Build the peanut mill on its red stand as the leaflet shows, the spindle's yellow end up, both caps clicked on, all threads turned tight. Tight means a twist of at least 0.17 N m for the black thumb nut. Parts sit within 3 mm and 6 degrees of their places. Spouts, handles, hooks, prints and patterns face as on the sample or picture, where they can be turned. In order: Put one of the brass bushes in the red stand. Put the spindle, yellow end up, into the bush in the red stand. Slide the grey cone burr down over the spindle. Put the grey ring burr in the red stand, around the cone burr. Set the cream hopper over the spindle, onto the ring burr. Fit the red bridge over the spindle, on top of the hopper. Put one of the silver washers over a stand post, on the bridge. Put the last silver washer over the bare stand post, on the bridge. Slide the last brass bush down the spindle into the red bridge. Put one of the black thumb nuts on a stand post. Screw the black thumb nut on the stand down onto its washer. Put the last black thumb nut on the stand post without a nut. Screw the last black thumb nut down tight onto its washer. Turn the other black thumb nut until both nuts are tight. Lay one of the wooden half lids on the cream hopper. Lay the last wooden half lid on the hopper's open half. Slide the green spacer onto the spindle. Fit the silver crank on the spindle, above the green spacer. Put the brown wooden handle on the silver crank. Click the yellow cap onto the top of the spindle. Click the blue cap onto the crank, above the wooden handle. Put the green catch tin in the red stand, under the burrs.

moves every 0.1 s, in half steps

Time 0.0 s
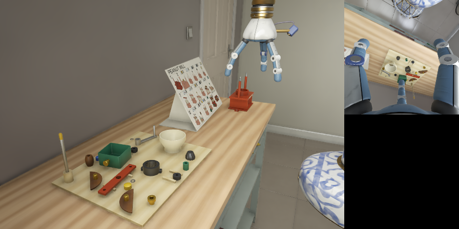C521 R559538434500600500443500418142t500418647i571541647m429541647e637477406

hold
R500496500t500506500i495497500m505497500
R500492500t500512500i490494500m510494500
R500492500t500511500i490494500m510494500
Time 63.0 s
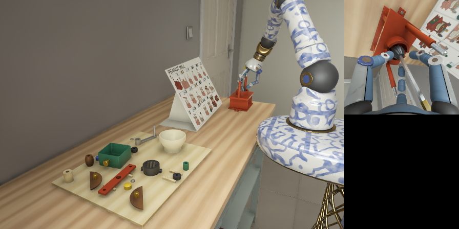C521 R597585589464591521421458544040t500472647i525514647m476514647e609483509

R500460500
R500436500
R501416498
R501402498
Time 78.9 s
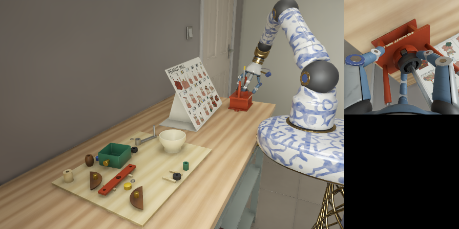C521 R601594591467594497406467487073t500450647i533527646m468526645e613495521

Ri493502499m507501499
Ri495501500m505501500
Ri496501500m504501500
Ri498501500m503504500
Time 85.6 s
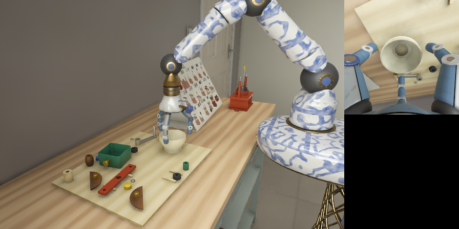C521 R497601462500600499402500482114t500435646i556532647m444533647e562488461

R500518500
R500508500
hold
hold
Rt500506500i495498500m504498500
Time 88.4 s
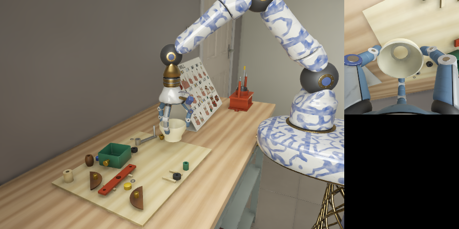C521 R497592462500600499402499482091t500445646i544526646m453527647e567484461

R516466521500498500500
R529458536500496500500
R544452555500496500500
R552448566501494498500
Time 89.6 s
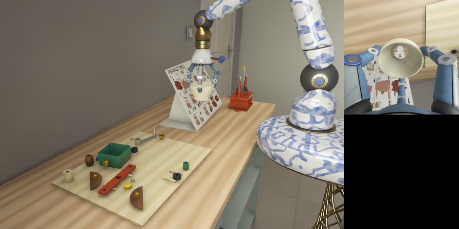C521 R529564503499600499405499470091t500445646i544526646m453527647e597469469

R561466578501494498500
R562468581503494499500
R562468581503494499500
R562468581500494500500
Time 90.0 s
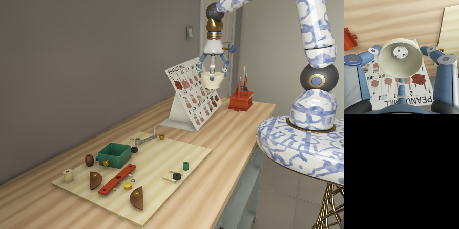C521 R543557521499600500406499466091t500445646i544526646m453527647e603467471

R561470582500494500500
R560472580501494498500
R562472581501494498500
R562472581501494498500
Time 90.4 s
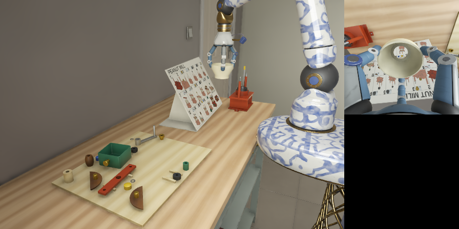C521 R557551539499600499408499461091t500445646i544526646m453527647e605468475

R562474581502494501500m529482494
R563476583502494501500
R563478583501494498500
R563478583501496498500
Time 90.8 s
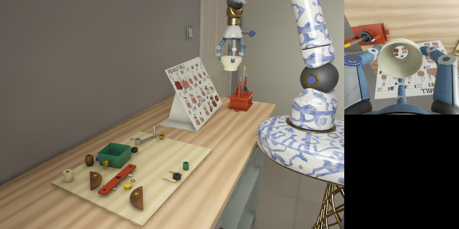C521 R571545557499600499410499457091t500444646i544526646m453526647e604470484

R564480581502496501500
R564482581502494501500
R562488581503494499500
R561492582503494499500
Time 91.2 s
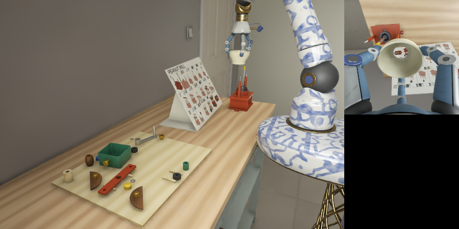C521 R585542575499600500412499453091t500444646i544526646m453526647e605476496

R554500573501494498500
R543510557
R527524538502498501500
R514538520502498501500
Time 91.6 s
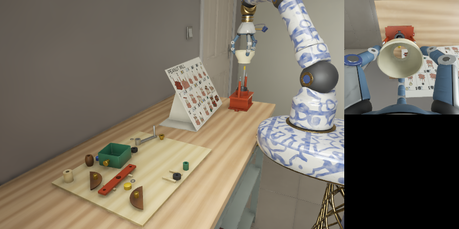C521 R595544588499600500413499450091t500444646i544526646m453526647e606483507

R506558507
R502578501
R500588500
R498592499
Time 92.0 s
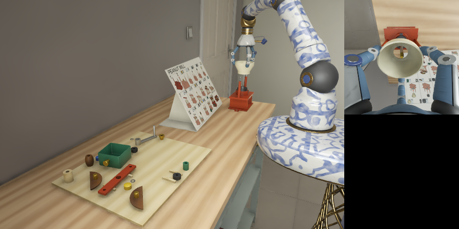C521 R596561589499600500414499450091t500444646i544526646m453526647e606484509

R498578499e488512510
R501562498e488510510
R501540498
R500522500
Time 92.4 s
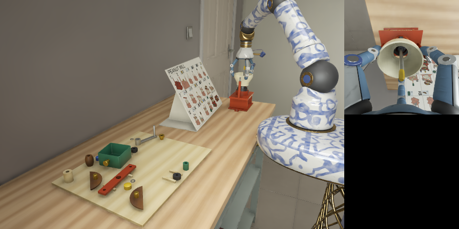C521 R595575589499600500414499450091t500444646i544526646m453526647e604487512

R500510500
hold
hold
hold
hold
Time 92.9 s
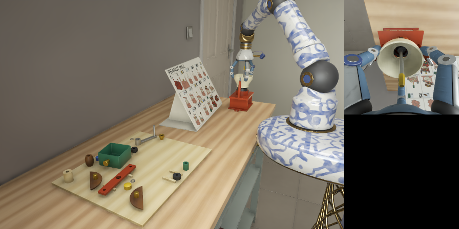C521 R595577589499600500414500450091t500444646i544526646m453526647e604487512

R500508500
R501516498500498500500
R501518498
R500514500
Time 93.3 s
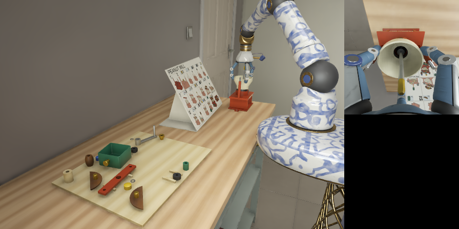C521 R595579589499600500414500449091t500444646i544526646m453526647e603488513

hold
hold
R501500498
hold
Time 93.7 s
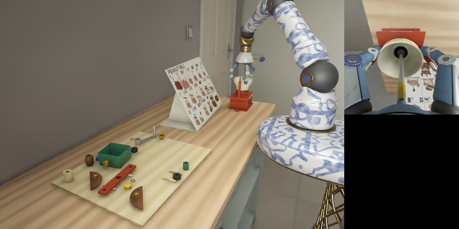C521 R596580589499600500414500449091t500444646i544526646m453526647e603488513

Rt500517499i478487496m523486496
Rt500506500i492495500m508495500
Rt500499500i501500500m499500500
Rt500499500i501501500m499501500
Rt500499500i501501500m499501500
Rt500498500i501501500m499501500
Rt500495500i506503500m496502500
Rt500493500i509505500m493504500
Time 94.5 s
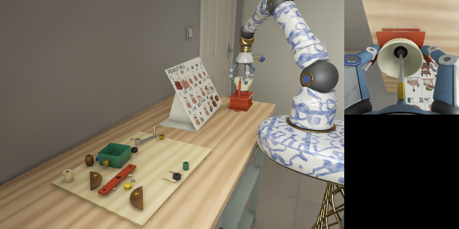C521 R596580589499600500414500449099t500440646i548528647m450529647e603488513

Rt500496500m495503500
hold
hold
hold
R500498500
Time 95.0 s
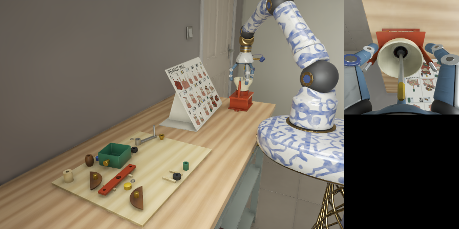C521 R596580589499600500414500449111t500436647i555532647m445531647e603488513

R500490500
R500476500
R500454500
R500436500
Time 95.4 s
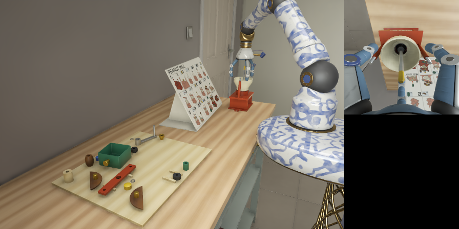C521 R595573589499600500414500449111t500436647i555532647m445531647e604487512

R500428500
R500432500
R500448500
R501468498
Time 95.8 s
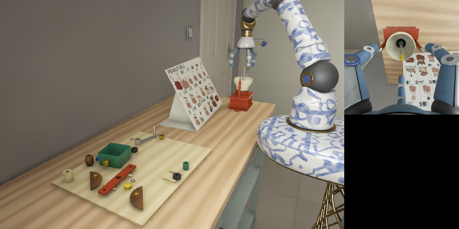C521 R595560589499600500414500449111t500436647i555532647m445531647e605484509

R500484500
hold
hold
B500501500
B500508500
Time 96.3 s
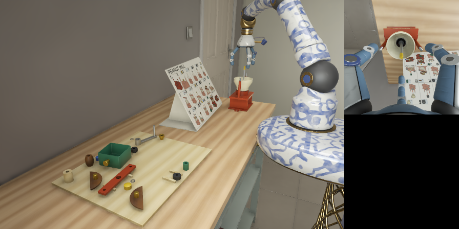C521 R595559589499600500414500449111t500436647i555532647m445531647e605484508

B500520500
B500531500
B500534500
B500528500
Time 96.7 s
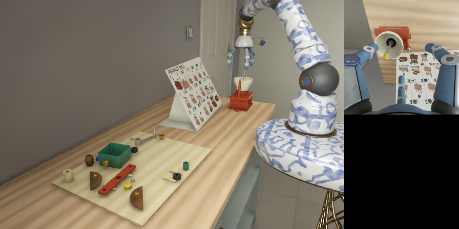C521 R589559579499600500414500449111t500436647i555532647m445531647e599484498

B500516500
hold
hold
hold
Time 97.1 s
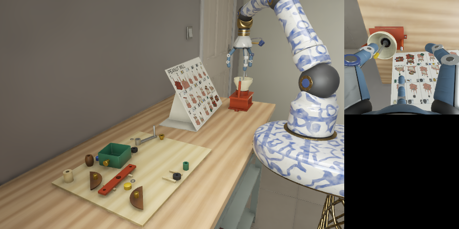C521 R588559576499600500414500449111t500436647i555532647m445531647e597484495

hold
hold
hold
R495500492500498500500t500506500i498498500m502499500
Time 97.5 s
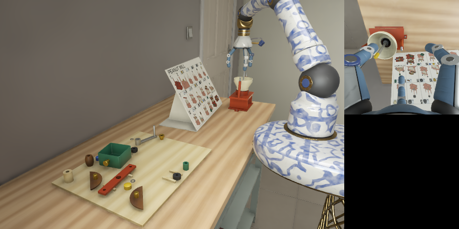C521 R588559576499600500414500449111t500436647i555532647m445531647e598484495

R485502482500494500500t500512500i493496500m507496500
R471506464500486500500t500513500i490494500m510495500
R459508449500480500500t500508500i490494500m510495500
R447510431500476500500i490494500m510494500
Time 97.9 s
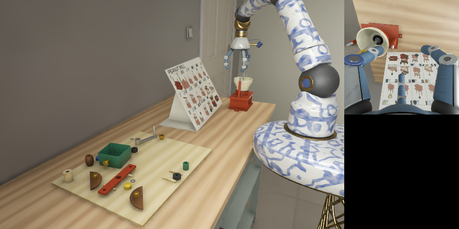C521 R582560568499600500419500441089t500449647i546527647m454527647e597480489

R439512422500472500500t500502500i490494500m510494500
R433512415500468500500t500504500i490494500m510494500
R433512415498468499500t500508500i489494500m511494500
R435514416498470499500t500512500i494497500m505497500
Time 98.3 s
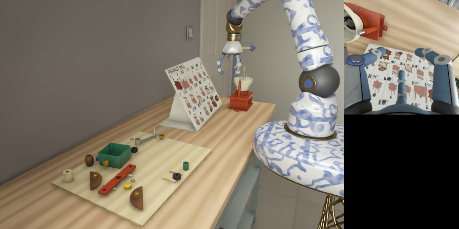C521 R568563550500600501435500424068t500454647i534520647m466520647e595473477

R433514415498470499500t500512500i495497500m505497500
R433514415500468500500t500502500i495497499m505497499
R433514415499468502500t500508498i485491496m515491496
R435514416497470501500t500501500i499499500m501499500
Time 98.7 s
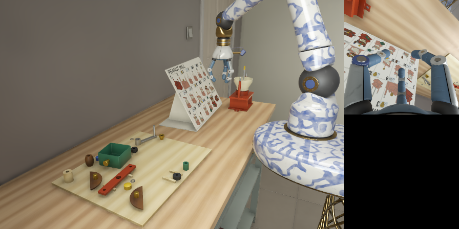C521 R553566531500600501455500411048t500464646i526515646m474515646e595470469

R435514418498470499500t500510498i492495497m509495497
R433514417500468500500t500501501i506504502m494504502
R433514415499468502500m495503501
R435514416497470501500t500497501
